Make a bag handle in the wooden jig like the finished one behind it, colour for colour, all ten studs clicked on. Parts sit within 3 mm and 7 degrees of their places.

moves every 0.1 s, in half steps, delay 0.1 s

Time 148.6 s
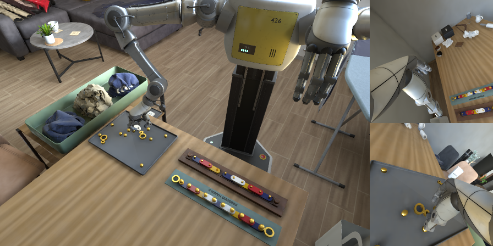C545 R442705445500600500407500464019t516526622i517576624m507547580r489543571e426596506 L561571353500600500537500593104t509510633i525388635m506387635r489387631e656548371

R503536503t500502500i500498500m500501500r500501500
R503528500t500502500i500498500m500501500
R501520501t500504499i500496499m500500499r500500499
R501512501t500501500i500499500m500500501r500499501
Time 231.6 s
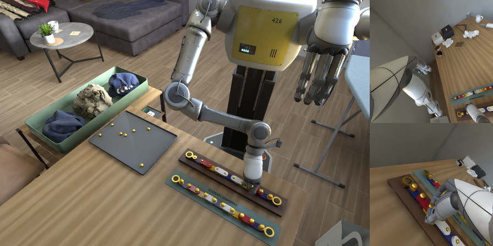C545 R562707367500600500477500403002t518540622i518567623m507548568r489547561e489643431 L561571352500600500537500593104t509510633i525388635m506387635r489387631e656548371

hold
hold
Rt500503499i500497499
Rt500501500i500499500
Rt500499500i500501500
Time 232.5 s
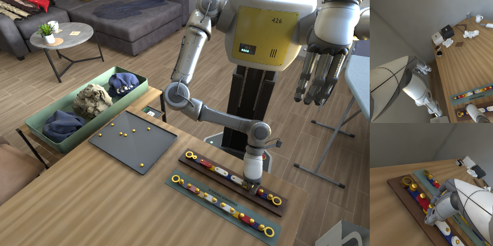C545 R562707366500600500477500403005t518537622i518568624m507548568r489547561e489643431 L561571352500600500537500593104t509510633i525388635m506387635r489387631e656548371

Rt498490500i499506500m500499506r500498505
Rt499492500i500504500r500497507
Rt499496500i500501500m500500506r500497507
Ri500498500m499500506r500499506
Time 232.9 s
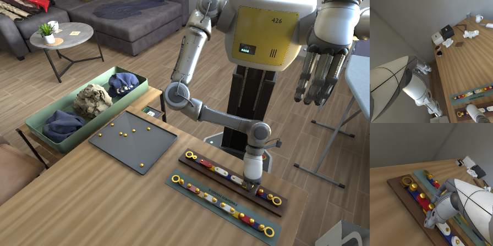C545 R562707366500600500477500403015t516530622i517574624m507547573r489545565e489643431 L561571352500600500537500593104t509510633i525388635m506387635r489387631e656548371

R500496503m499500506
R500490503i500499500
R499482501m500500502r500500501
R495472506r500500501e488484492
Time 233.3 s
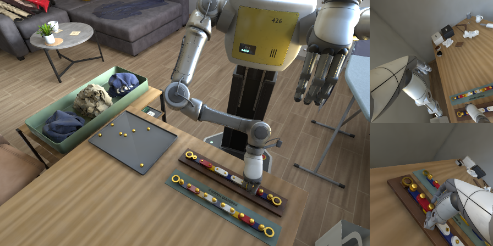C545 R562706366500600500477500403015t516529622i518573624m506547579r489544570e489643431 L561571352500600500537500593104t509510633i525388635m506387635r489387631e656548371

R488462510500498500500e478478494
R473458521500494500500m500500501e461478505
R453464536500492500500e439480520
R434476551500490500500e422482535
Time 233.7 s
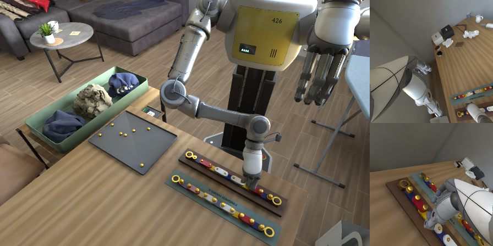C545 R560699368500600500479500402015t516529622i518573624m507547580r489544571e484639430 L561571352500600500537500593104t509510633i525388635m506387635r489387631e656548371

R423486560500490500500e414482546
R416492565500490500500e410480556
R415494566500490500500e411476565
R414498567501490501500e413476575
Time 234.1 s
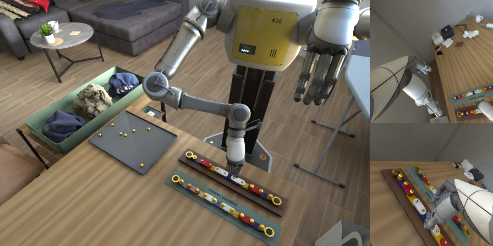C545 R544696380500600499486499401015t516529622i518573624m507547580r489544571e466636440 L561571353500600500537500593104t509510633i525388635m506387635r489387631e656548371

R412500569501490501500e416470580
R412500569503490500500e420464584
R414500567501490499500e425458588
R414500567500490500500e431454594
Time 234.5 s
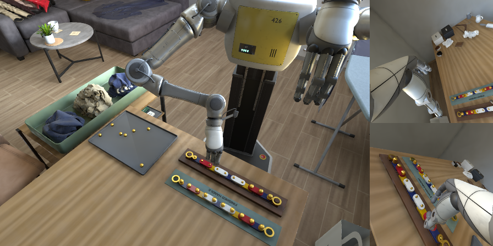C545 R526695394500600499493499400015t516529622i518573624m507547580r489544571e448629457 L561571353500600500537500593104t509510633i525388635m506387635r489387631e656548371

R414498567500490500500e438450598
R412500569501490501500e445444599
R414500567501490501500e451436598
R414500567501490499500
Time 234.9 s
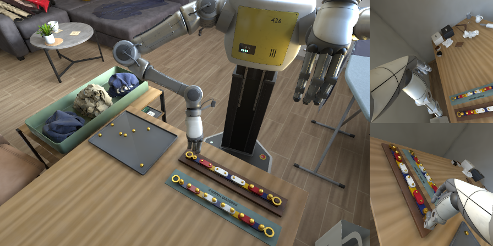C545 R507695409500600499501499400015t516529622i518573624m507547580r489544571e434619479 L561571353500600500537500593104t509510633i525388635m506387635r489387631e656548371

R414500567501490499500
R414498567500490500500
R415498566500490500500
R414500567500490500500e494428581
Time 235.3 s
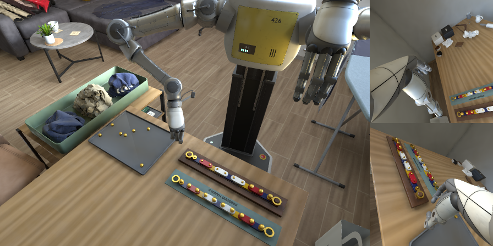C545 R488695423500600499508499400015t516529622i518573624m507547580r489544571e428605501 L561571353500600500537500593104t509510633i525388635m506387635r489387631e656548371

R415500566500492500500
R415500566500492500500
R416502565500490500500
R421506563500490500500
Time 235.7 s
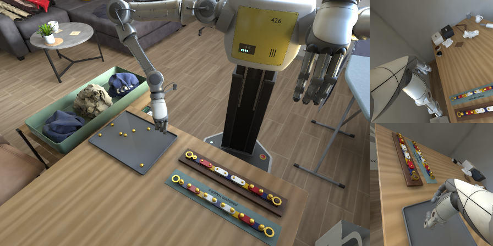C545 R470696437500600499515499401015t516529622i518573624m507547580r489544571e427591519 L561571353500600500537500593104t509510633i525388635m506387635r489387631e656548371

R429512557501490499500
R441518549501490499500
R452524540500490500500
R465528530500492500500
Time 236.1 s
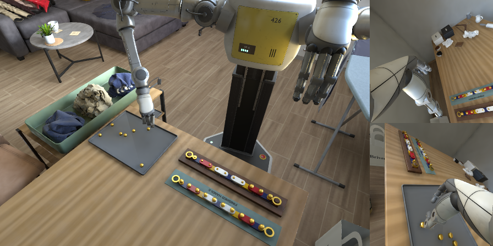C545 R453699450500600500524500403015t516529622i518573624m507547580r489544571e432590536 L561571353500600500537500593104t509510633i525388635m506387635r489387631e656548371

R480528519500494500500
R492520509500496500500
R500510503
hold
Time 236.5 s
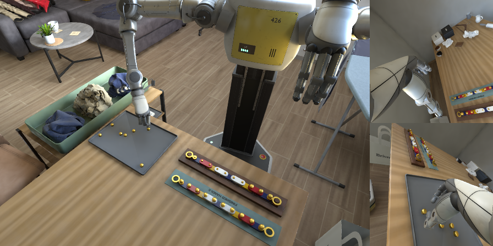C545 R449704453501600500528499404015t516529622i518573624m507547580r489544571e433595539 L561571353500600500537500593104t509510633i525388635m506387635r489387631e656548371

hold
R501496501
hold
hold
R504496498
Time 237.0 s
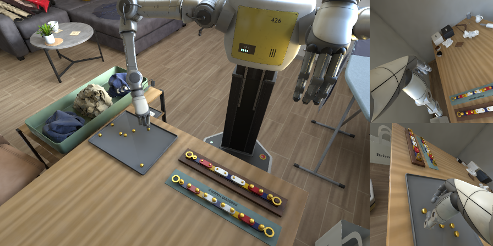C545 R449704453501600500528500404015t516529622i518573624m507547580r489544571e433596539 L561571353500600500537500593104t509510633i525388635m506387635r489387631e656548371

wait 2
R503498503
hold
R501500501
R503514503
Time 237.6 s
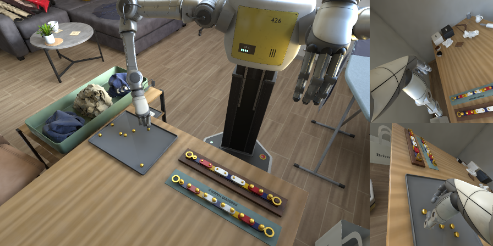C545 R449704453501600500528500404015t516529622i518573624m507547580r489544571e433596539 L561571353500600500537500593104t509510633i525388635m506387635r489387631e656548371

R503530503
R502536504
R500534503
R501524501
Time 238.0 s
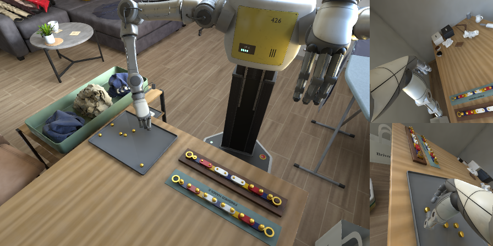C545 R449710453501600500528499404015t516529622i518573624m507547580r489544571e434601539 L561571353500600500537500593104t509510633i525388635m506387635r489387631e656548371

R503516500
R503510500
R501508501
hold
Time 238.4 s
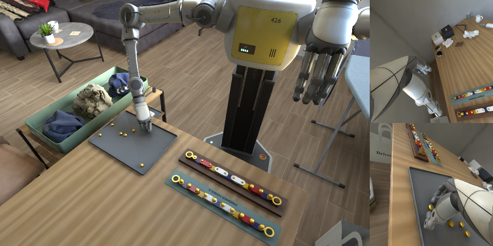C545 R449714453501600500528499404014t516529622i518573624m507547580r489544571e434605539 L561571353500600500537500593104t509510633i525388635m506387635r489387631e656548371

R502502504
hold
hold
Rt500503500i500498501
Rt501505500i500496501
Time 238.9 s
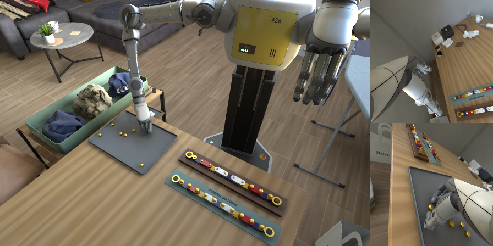C545 R449714453501600499528499404014t516529622i518572623m507547580r489544571e435606539 L561571353500600500537500593104t509510633i525388635m506387635r489387631e656548371

hold
Rt501505500i501495500
Rt501505500i501495500
Ri501495500
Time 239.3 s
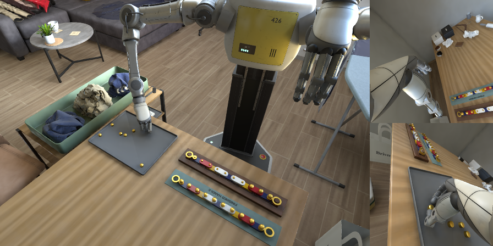C545 R449714453501600499528499404008t517535622i518571624m507547580r489544571e435606539 L561571353500600500537500593104t509510633i525388635m506387635r489387631e656548371

Rt501505500
Rt501505500i501495500
Ri501494500
Rt500501500i500498499
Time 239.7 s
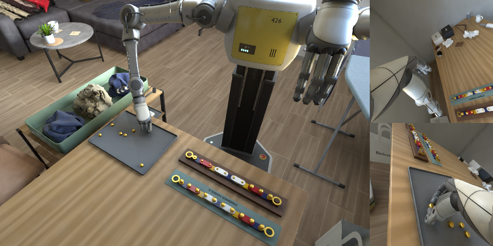C545 R449714452501600499528499404002t518540622i518570624m507547580r489544571e435606539 L561571353500600500537500593104t509510633i525388635m506387635r489387631e656548371

Rt500503499i500496498m500500499r500500499
Rt501506498i501493497m500500496r500500497
Rt500506497i501492497
Rt500505498m500500497r500500497
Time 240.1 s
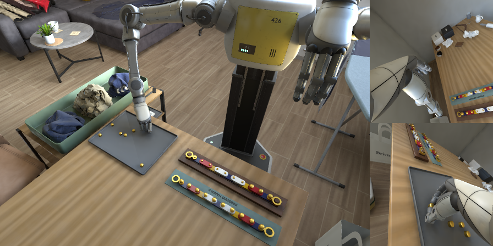C545 R449714453501600499528499404001t518541622i518569623m507547578r489544569e435606539 L561571353500600500537500593104t509510633i525388635m506387635r489387631e656548371

Rt500505498i501493498m500500497r500500497
Rt500505498m500500497r500500497
Rt500505498m500500497r500500497
Rt500505498m500500497r500501497
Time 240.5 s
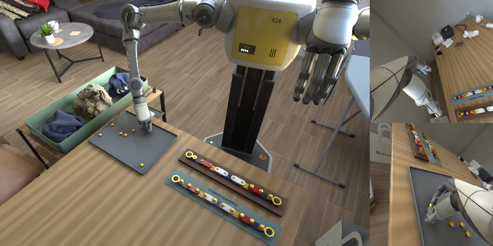C545 R449714453501600499528499404000t518542622i518569623m507547574r489544565e435606539 L561571353500600500537500593104t509510633i525388635m506387635r489387631e656548371

hold
Rt500505499m500500497r500501497
hold
R502498504t500505498m500501497r500501498
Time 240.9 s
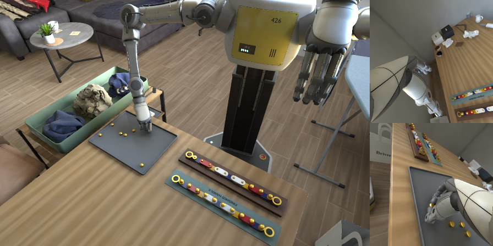C545 R449714453501600499528499404000t518541622i518569623m507547571r489545562e435606539 L561571353500600500537500593104t509510633i525388635m506387635r489387631e656548371

R502494504
R501486501
R503476500t500505498m500501499r500501499
R504468498500502503500
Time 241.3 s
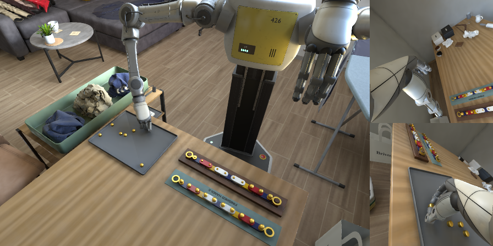C545 R449713453501600500528499404001t518541622i518568623m507548568r489546561e434604539 L561571353500600500537500593104t509510633i525388635m506387635r489387631e656548371

R510462495t500506498
R519458488500504500500
R533458476
R547462467500502500500
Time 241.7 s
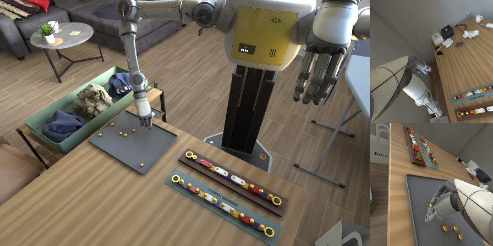C545 R452705451500600500526500403002t518541622i518568623m507549568r489546560e433597537 L561571353500600500537500593104t509510633i525388635m506387635r489387631e656548371

R558468458500504500500t500506498
R564476450t500506498
R575484444500502500500t500506498
R585492440500504500500t500506498
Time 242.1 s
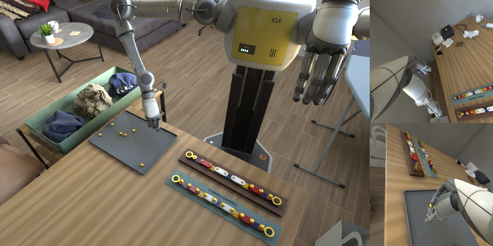C545 R464699441500600500524500403002t518541622i518568623m507549568r489546560e428590524 L561571353500600500537500593104t509510633i525388635m506387635r489387631e656548371

R591496437t500506498e489532408
R592498435500502500500t500506498
R592496432500502500500t500506498
R592498432500504500500t500506498
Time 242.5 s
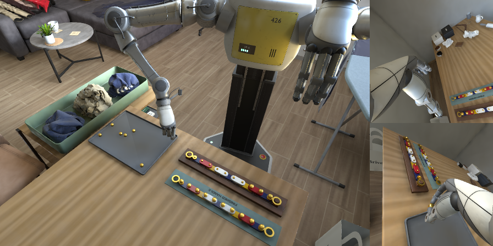C545 R483699427500600500521500402002t518541622i518568623m507549568r489547560e426596505 L561571353500600500537500593104t509510633i525388635m506387635r489387631e656548371

R592496432t500506498e517550396
R591498434499504501500t500506497e524546391
R591498434499504501500t500506497e533546390
R590498431500504500500t500506498e542546392
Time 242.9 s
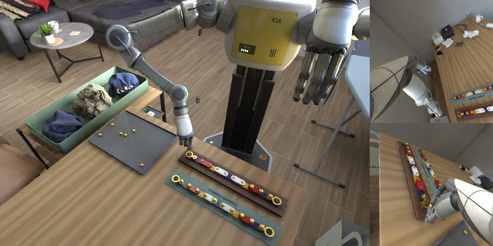C545 R502699412500600500518500402001t518541622i518568623m507549568r489546560e430607483 L561571353500600500537500593104t509510633i525388635m506387635r489387631e656548371

R590496431500504500500t500506498e549542396
R592496432t500506498e555538398
R591496434497502500500t500506498e562534402
R591498434497504500500t500506498e568532408
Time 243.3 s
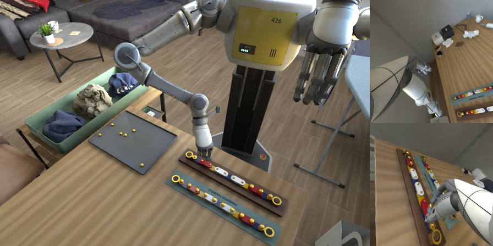C545 R521699398500600501516500401001t518541622i518568623m507549568r489547560e440616461 L561571353500600500537500593104t509510633i525388635m506387635r489387631e656548371

R589496432t500506498e573526412
R586498435500504500500t500506498e574522419
R581500441500504500500t500506498e573520429
R574500446497504500500t500506498e570518442
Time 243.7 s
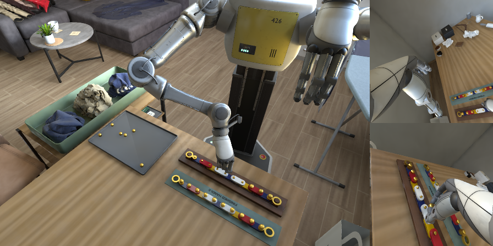C545 R539699383500600501513501401001t518541622i518568623m507549568r489547560e455622442 L561571352500600500537500593104t509510633i525388635m506387635r489387631e656548371

R562502456497504500500t500506498e562516453
R549504464t500506498
R534506474499502499500t500506498
R523506483t499506498
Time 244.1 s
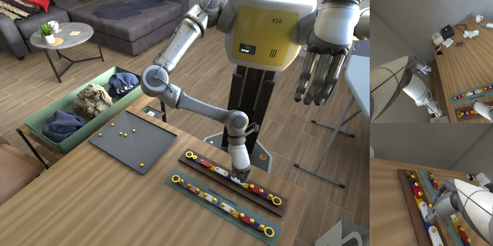C545 R552700374500600500511500401001t518541622i518568623m507549568r489547560e468625431 L561571352500600500537500593104t509510633i525388635m506387635r489387631e656548371

R511506494t499506498
R503502500t499506498
Rt499506498
Rt499506498
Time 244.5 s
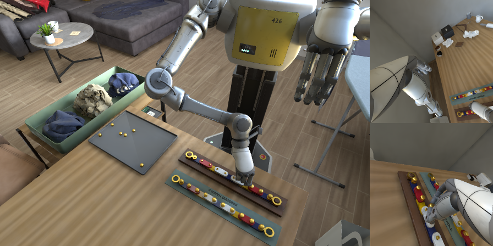C545 R554701372500600500510500401001t518541622i518568623m507549568r489547560e472627430 L561571352500600500537500593104t509510633i525388635m506387635r489387631e656548371

Rt499506498
Rt499506498
Rt499506498
R497498503t499506498
Rt499506498
Rt499506498
Rt499506498
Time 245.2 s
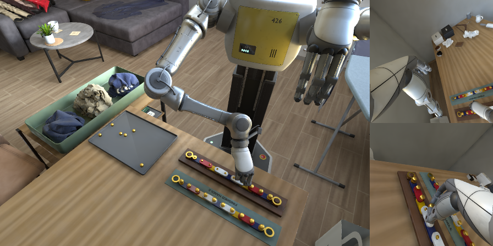C545 R554701372500600500511500401002t518541622i518568623m507549568r489547560e471627430 L561571352500600500537500593104t509510633i525388635m506387635r489387631e656548371

Rt499506498
R503504503t499506498
R504510504t499506498
R504516504t499506498
R500518503t499506498
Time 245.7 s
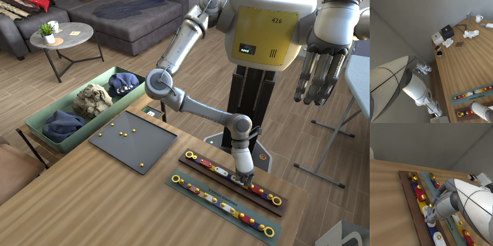C545 R554703372500600500511500401002t518541622i518568623m507549568r489547560e472628430 L561571352500600500537500593104t509510633i525388635m506387635r489387631e656548371

R500514503t499506498
R500510503t499506497
R500506503t499506497
R499506501t499506498i501494499
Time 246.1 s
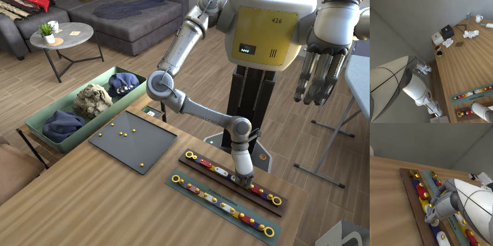C545 R555706372500600500511500401001t518541622i518568623m507549568r489547560e473630431 L561571352500600500537500593104t509510633i525388635m506387635r489387631e656548371

R499504501t499506498e504498496
Rt499506498
Rt499506498i501494498
Rt499505498i501495498
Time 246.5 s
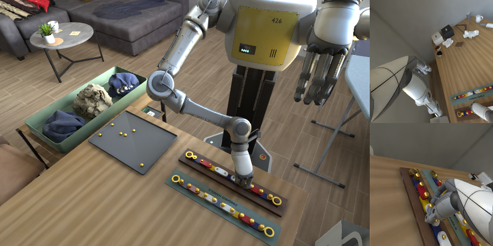C545 R555707372500600500510500401001t518541622i518568624m507549568r489546560e473630431 L561571353500600500537500593104t509510633i525388635m506387635r489387631e656548371

Rt499504499i501496499
Rt499502499i500498499
Rt500500501i499500500
Rt500499500i500501500
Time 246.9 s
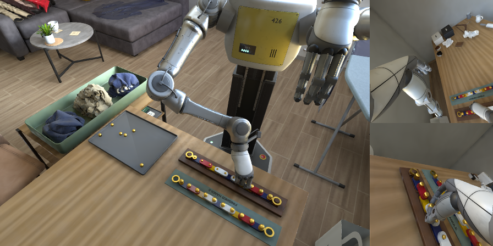C545 R555707372500600500511500401002t518541622i518569624m507549568r489546560e473630431 L561571352500600500537500593104t509510633i525388635m506387635r489387631e656548371

Ri500501500
Rt500499499i500501500
Rt500498500i500502500
Rt499494500i499505500m500500501r500499501
Rt498491500m500499506r500498505
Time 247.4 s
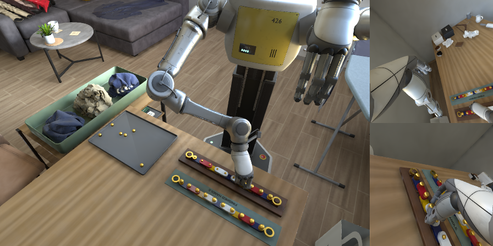C545 R554707372500600500510500401005t518539621i518570624m507549568r489547560e473630431 L561571352500600500537500593104t509510633i525388635m506387635r489387631e656548371

Rm500498508r500499506
Ri500499500m500498508r500499506
Rm500500506r500499506
R500496503t500499501m500500504
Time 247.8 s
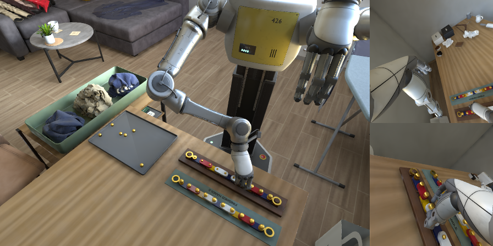C545 R554707372500600500510500401014t516530622i517575624m507547575r489545566e473630431 L561571352500600500537500593104t509510633i525388635m506387635r489387631e656548371

R500490503i500499500m500500503r500499503
R499480501
R494468503r500500501
R485460505
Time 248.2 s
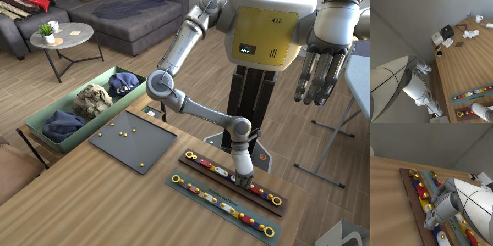C545 R555705372500600500511500401014t516529622i517573624m507547580r489543571e472629431 L561571352500600500537500593104t509510633i525388635m506387635r489387631e656548371

R464460510
R441466517e450462519
R419474521e436460534
R405484524e429464548
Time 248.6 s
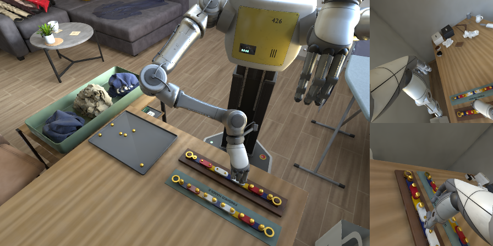C545 R547698374500600499510499401014t516529622i517573624m507547580r489544571e465623433 L561571352500600500537500593104t509510633i525388635m506387635r489387631e656548371

R396492527e426468560
R394496527e429466565
R391498527
R391498527
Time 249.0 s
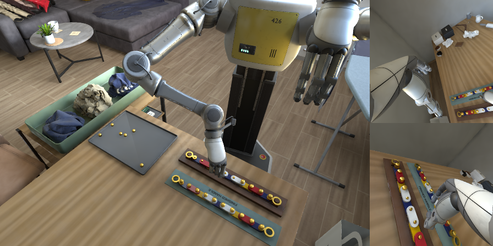C545 R526695379500600499511499401014t516529622i517573624m507547580r489544571e449616445 L561571353500600500537500593104t509510633i525388635m506387635r489387631e656548371

R391500527e446464570
R392498526e453462569
R392498526e459462568
R394500527e465460565
